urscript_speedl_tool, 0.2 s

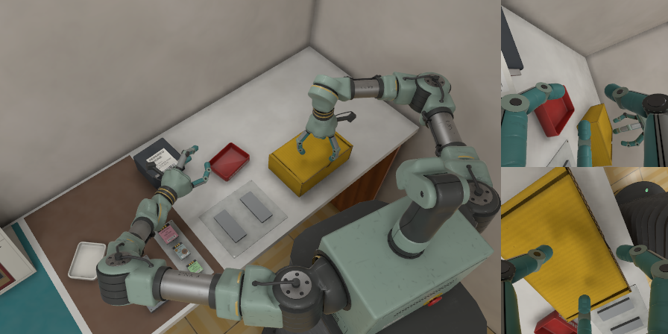R 219 1072 797, 6 100 -7, -34 -4 -94, 88, tips 0 -52 146, 45 26 146, -45 26 146. L -162 1063 749, 44 13 89, -4 -99 17, 58, tips 0 37 147, 32 -18 146, -32 -19 146. Base. Camera 1195, 0 83 56, 100 0 0

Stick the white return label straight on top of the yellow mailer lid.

speedl(in_tool([-0.002, 0.001, 0.000, 0.00, 0.00, 0.00]), a=5) # right
rq_move(96) # right
set_thumb([0.000, 0.000, 0.000]) # right
set_index([0.000, 0.000, 0.000]) # right
set_middle([0.000, 0.000, 0.000]) # right
speedl(in_tool([0.072, -0.047, -0.101, -0.06, 0.35, -0.01]), a=5) # left
rq_move(151) # left
set_thumb([0.000, 0.000, 0.000]) # left
set_index([0.000, 0.000, 0.000]) # left
set_middle([0.000, 0.000, 0.000]) # left
set_base([0.000, 0.000, 0.00])
